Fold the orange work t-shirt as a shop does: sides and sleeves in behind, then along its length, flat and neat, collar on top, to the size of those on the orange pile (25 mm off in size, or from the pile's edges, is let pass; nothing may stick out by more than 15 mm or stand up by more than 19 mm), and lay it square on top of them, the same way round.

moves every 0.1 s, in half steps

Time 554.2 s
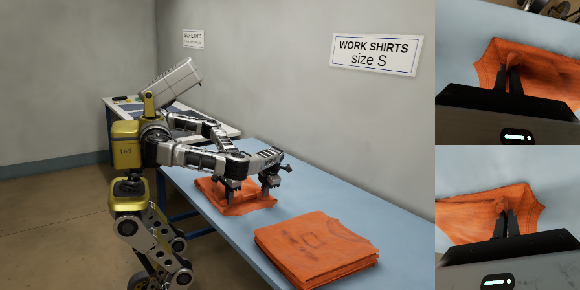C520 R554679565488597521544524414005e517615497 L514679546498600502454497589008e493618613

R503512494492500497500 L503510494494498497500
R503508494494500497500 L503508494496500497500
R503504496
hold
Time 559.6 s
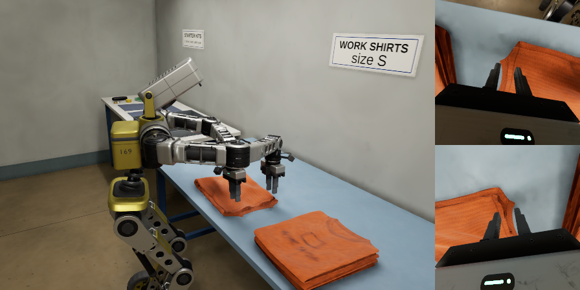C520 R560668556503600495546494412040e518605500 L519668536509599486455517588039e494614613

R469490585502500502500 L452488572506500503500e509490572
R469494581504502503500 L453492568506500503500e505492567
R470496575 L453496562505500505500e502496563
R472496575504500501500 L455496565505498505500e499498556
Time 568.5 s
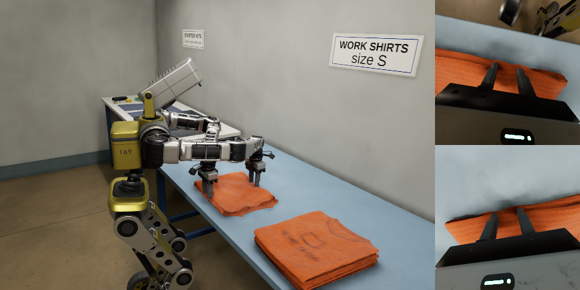C520 R548684601500600500546500411040e518615536 L491683570500600500454500589040e493621641

R500510500
hold
hold
R500498498 L502492498
R501484496 L503478496
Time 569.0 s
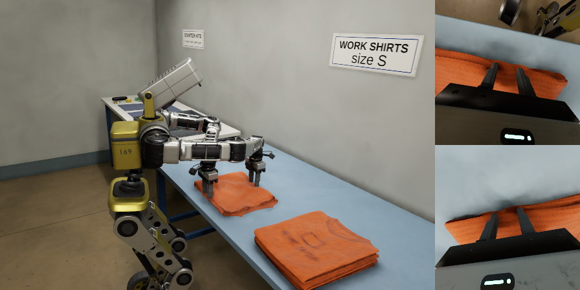C520 R548683601500600500546500411040e518615536 L491683570500600500454500589040e493621641

R503476494 L503474494
R505474493 L503476492
R508482487 L506482489
R509490481 L508490485
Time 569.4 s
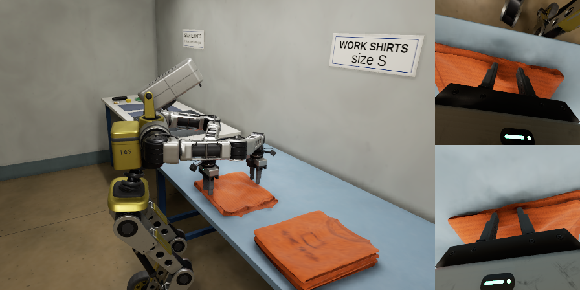C520 R549679599500600500546500411040e519612534 L492678568500600500454500589040e493619640

R514494472 L516494474
R522496458 L521496460
R527498447 L527498451
R530500443 L529498445
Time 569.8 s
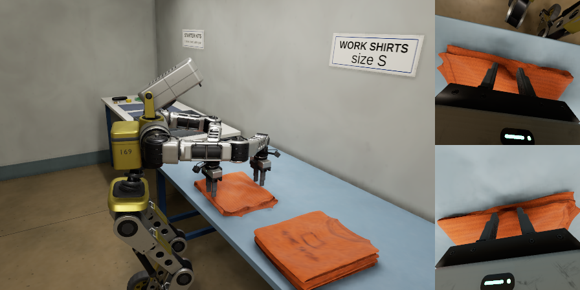C520 R553678590500600500546500411040e520612527 L496677560500600500454499589040e494618632

R529500447 L527498447
R524500453 L522500455
R517500466 L516500470
R511504479 L511502481
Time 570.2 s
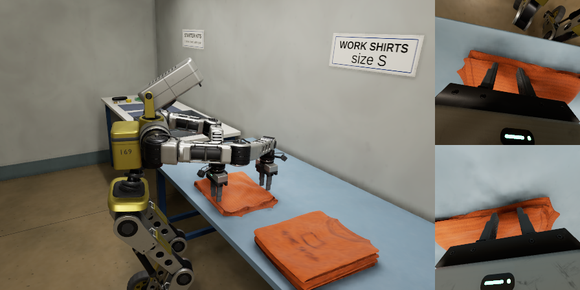C520 R558678580500600500546500411040e520611519 L501677550499600501454499589040e494619622

R506510489 L508510487
R505516491 L505518491
R503522492 L503522494
R503524494 L502522498e499506496
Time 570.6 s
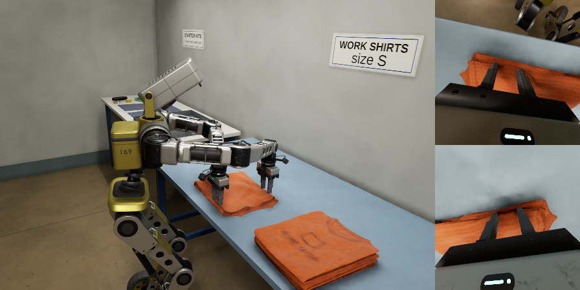C520 R559681578500600500546500411040e520613518 L502680548500600500454500589040e494620619

R500516498 L500514498
L500506500
hold
hold
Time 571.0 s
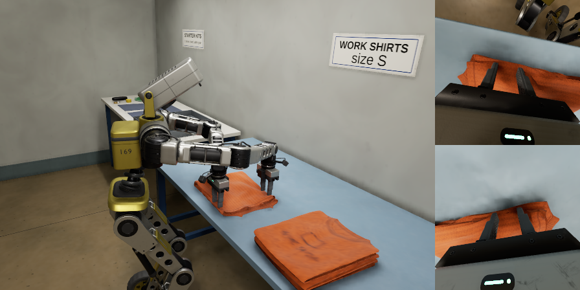C520 R559683578500600500546500411040e520614518 L502682548500600500454500589040e494621619

hold
R500504500 L500502500
R500506500 L500506500
R500506500 L500508500
R500506500 L500510500
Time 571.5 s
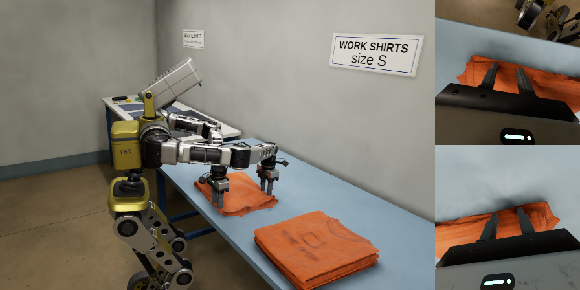C520 R559683578500600500546500411040e520614518 L502683548500600500454500589040e494621619

R500508500 L500510500
L502510500
R500508498 L502512500
R500510498
hold
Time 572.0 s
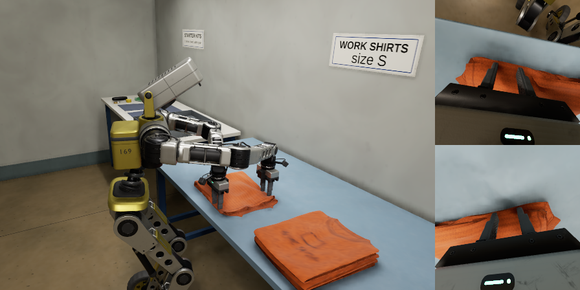C520 R559683578500600500546500411040e520614518 L502684548500600500454500589040e494622619

hold
R500510500
L502510500500500500500
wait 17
R500496500500496502490 L500498502500504500490
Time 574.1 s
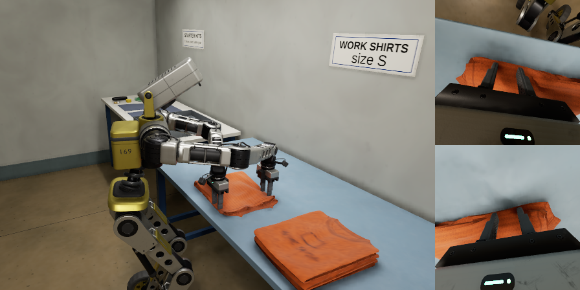C520 R559683578500600500546500411039e520615519 L502684548501600500454500589035e494622619

R500484502500494502490 L499484504500506500490
R497476504500494500500 L499476506500506502500
R495474505500494500500 L499472508500506502500
R495478507500494500500 L499478510500506500500
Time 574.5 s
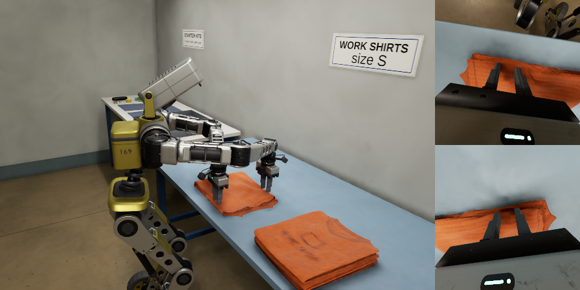C520 R558679578500600500550500414030e520612519 L502679549500600500458500591030e494620621

R495484509500490500500 L499486510500510500500
R492490513500480500500 L496490514500520500503
R488494517502472500500 L495494520500528500500
R485496520502470500500 L495496526500530500500
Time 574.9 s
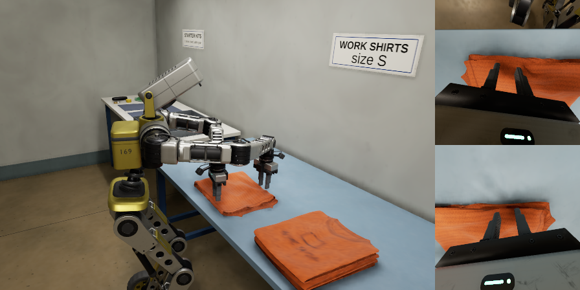C520 R556676581500600500564500423030e520611520 L501677553500600499473501596033e494618624

R483496524500468500500 L494496529502532500500
R478496529500468500500 L491496535502532500500
R475498533500468500500 L491498541500532500500
R475498537500468500500 L490498545500532500500
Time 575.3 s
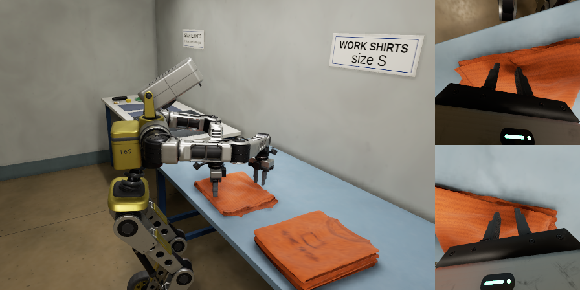C520 R551676588500600500581500441030e520611523 L499676561500600500498500600033e494617632

R473498539500468500500 L488498547500532500500
R470496540500468500500 L487498549500532500500e494490546
R468496542500468500500 L489498551502532502500e492490547
R468498542500468500500 L489496553502532502500e489492551
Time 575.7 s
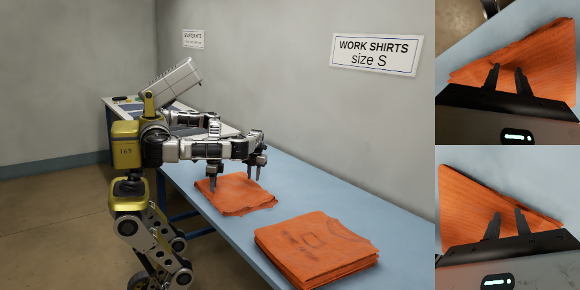C520 R545675597500600500593500462030e520610530 L497675572500600500522500597033e493616643

R468500544500468500500 L487498555500532500500e487492555
R468498544500468500500 L487498555500530500500
R468496544500468500500 L487498555500530500500
R468498542500470500500 L489498553500532500500
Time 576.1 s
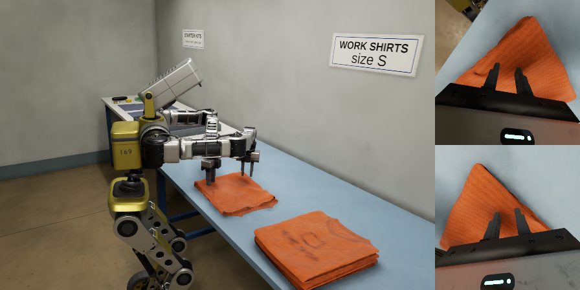C520 R538674607500600500599500486030e518611537 L494675584500600499545500589033e490614655

R468500542502470500500 L489500551502532500500
R470498540502468500500 L488500549502532500500
R473498539500468500500 L488498547500532500500
R475500537500468500500 L490498545500532502500
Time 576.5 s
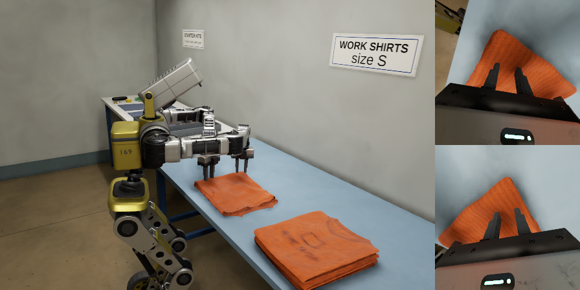C520 R531674616500600500599500510030e516611545 L492674595500600499566500576033e484613665

R477500533500468500500 L493500541502532502500
R480500528500468500500 L494500533502532500500
R483500524500468500500 L492500529500532500500
R485500520500470500500 L495500524500530500500
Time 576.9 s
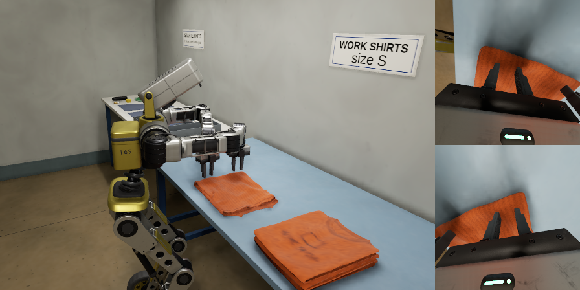C520 R527674622500600500594500534030e513611551 L490674602500600500582500557033e479612673

R488500515500472500500 L496502518500528500500
R490504511500482500500 L496506514500518500500
R495512507500492500500 L496510512500508500500e493494507
R495520507 L499518510e496498503
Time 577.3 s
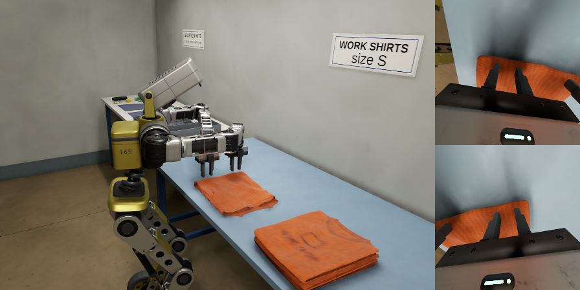C520 R526676624500600500589500545030e512612554 L489676605500600500588500547033e477612676

R495524505502498500500 L499524508500502500500e496510501
R497528506500496500500 L499528506500502500500e496520501
R500526502 L499526504500502500500e498514500
R500516502 L500518502500502500497e500506498
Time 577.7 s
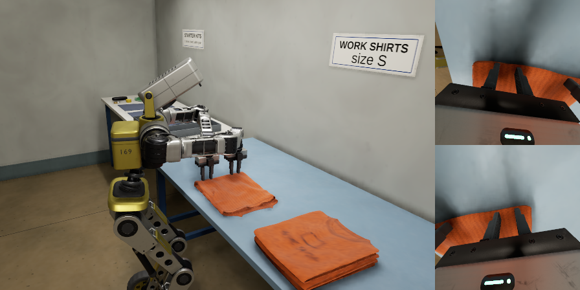C520 R525681625500600500589500546030e511615555 L489681606500600500589500546033e476614676

Le500504498
hold
hold
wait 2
R500504500 L500502500500500500503
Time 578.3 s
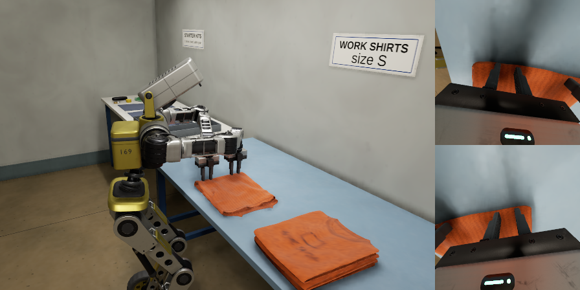C520 R525681625500600500589500546030e510615555 L489682606500600500589500545030e476615676

R500506500 L500504500
R500510500 L500508500500500500497
R498510500 L500508500
R498510500 L500508500
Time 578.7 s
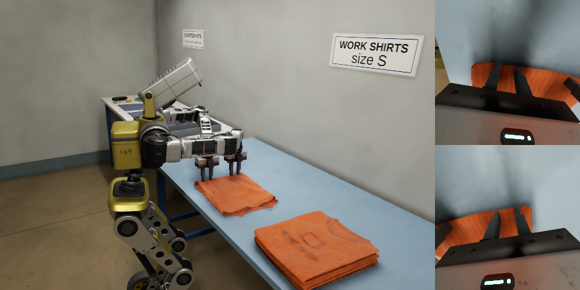C520 R525683625500600500589500546030e510616556 L489683606500600500589500545030e476616676

R500508500 L500508500
R500508500 L500508500
R500508498
R500508498 L500506500500500500503
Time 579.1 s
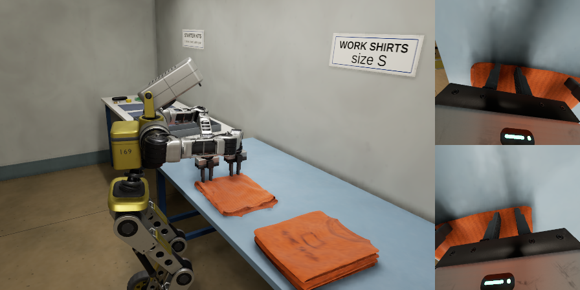C520 R525683625500600500589500546030e510616556 L489684606500600500589500545030e476616676

R500510498 L500508500
hold
R500508498500500502500 L500506502500500500497
hold
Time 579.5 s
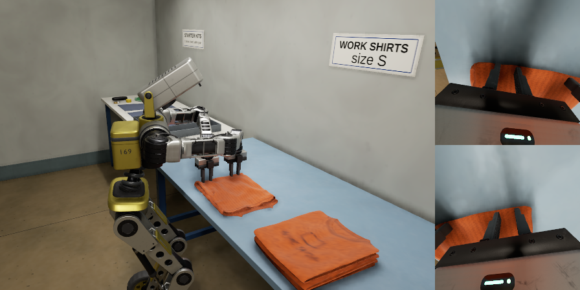C520 R525683625500600500589500546030e510617556 L489684606500600499589500545030e476616676

hold
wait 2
R500494498500496500524 L500494502502498500500
R503478496500492500500 L500482502502498502503
R505472495500490502500 L500476500
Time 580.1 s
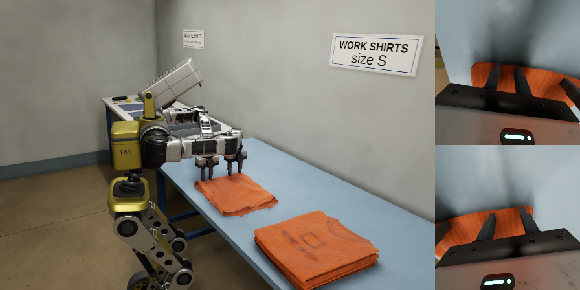C520 R525681625500600500587500549054e511615555 L489682606500600500589500546029e476615676

R505470493500490502500 L500476500
R508474489500486500500 L500480502502500500497
R512480483500478500500 L502484502
R518484474500470500500 L504486503
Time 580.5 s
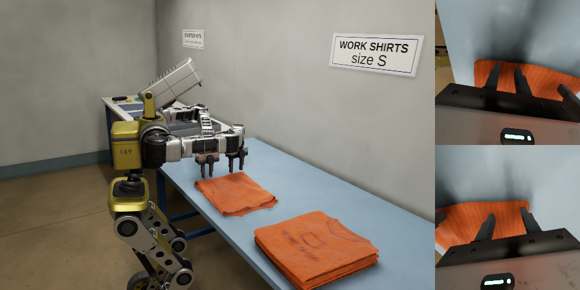C520 R527676622499600500581500559054e512612552 L489677607499600501589500546030e476613676

R525486463500468500500 L507488505
R531486452500466500500 L511492508
R535488446500466500500 L515494508
R536490442500466500500 L517494510
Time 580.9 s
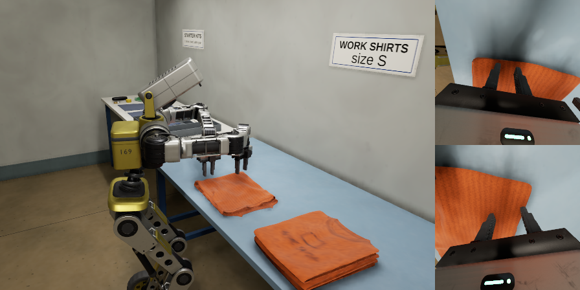C520 R533673612500600500563500578054e516610542 L491675608499600501589500546030e476612677

R536494440500466500500 L517496510500500500503
R536496442500466500500 L519500513
R534498444500466500500 L521502513
R531498448500466500500 L522502515
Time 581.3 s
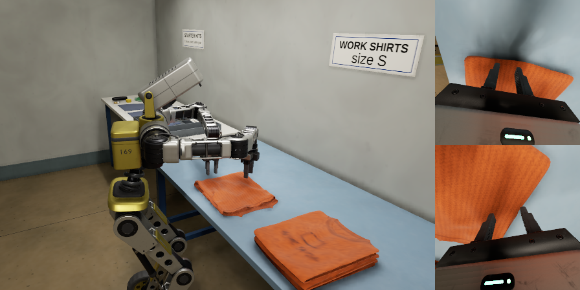C520 R541672600500600501541499591054e519610531 L495675611499600501589500546033e474611679

R531500450500466500500 L524502515
R529502451502468500500 L526502518
R529502451502468500500 L526502518
R529502449502468500500 L524502515
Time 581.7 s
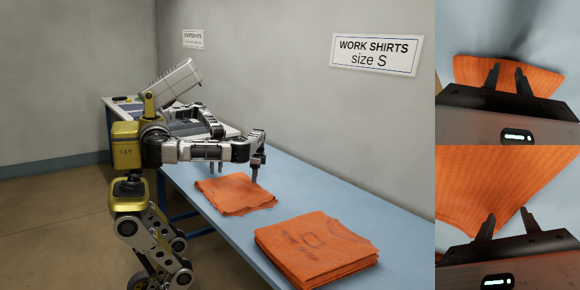C520 R547672589500600502517498599054e520610521 L501675614499600501589500546033e473611680

R529502449502468500500 L522504515
R529502449502468500500 L519504513
R529502451502468500500 L513504508
R529504451504468501500 L507506505
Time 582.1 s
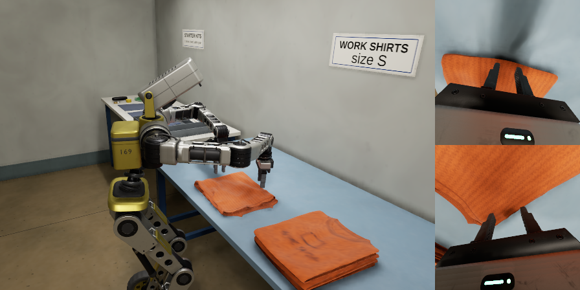C520 R554672578499600504492496600054e520610512 L505676617499600501589500546033e473612680

R529506449504466501500 L504510503
R529506449502466500500 L502514502
R529508449502468500500 L502518502
R529510449502468500500 L502522502
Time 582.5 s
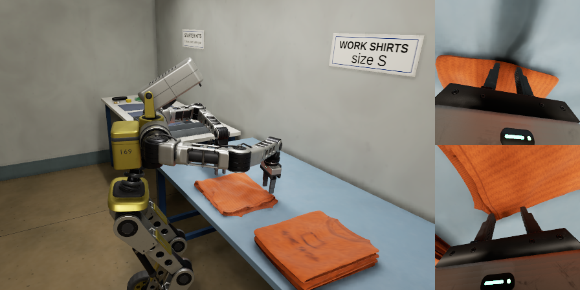C520 R560673567497600506467494594054e519612505 L506679618499600501589500546033e473613680

R527508451502470500500 L500520500e503504496
R516504470500482500500 L500512500e502498498
R505502491 L500504500
hold
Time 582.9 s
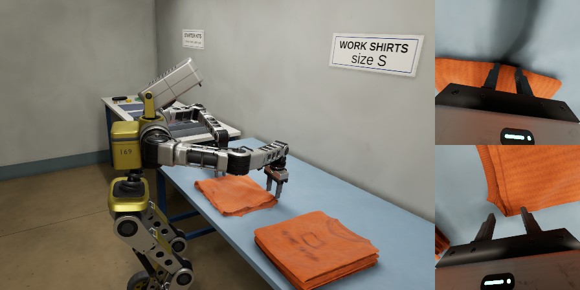C520 R564675560496600506454493589054e518613502 L506682618499600501589500546033e473614680

R500500500500500500500
hold
hold
L500504500
L500506500
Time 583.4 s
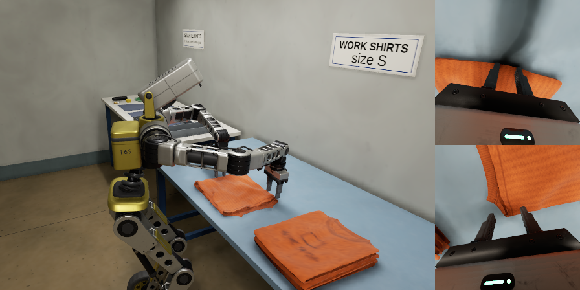C520 R564675560496600506454493589054e518612502 L506682618499600501589500546033e473614680

L500508500
L500508500500500500497
L500510500500500500508
L500510500
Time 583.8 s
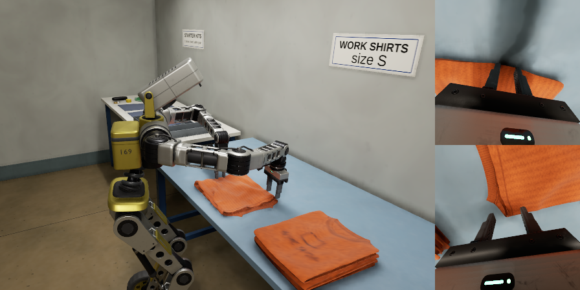C520 R564675560496600506454493589054e518612502 L506684618499600501589500546031e473615680

L498510500
L498510500
L500512500
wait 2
L498510502
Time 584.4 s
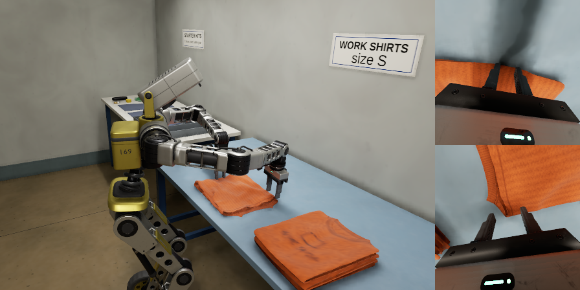C520 R563675560496600506454493589054e518612502 L506685617500600501589500546031e473615680

L495510505
L495508509
L492508513
L490508517
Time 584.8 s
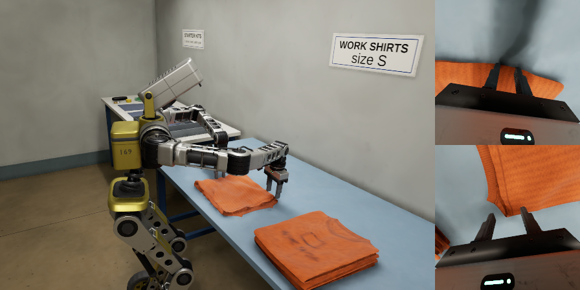C520 R564675560496600506454493589054e518613502 L505684619500600500589500546031e472615681

L487508521
L487508522
L487508522
L487508522
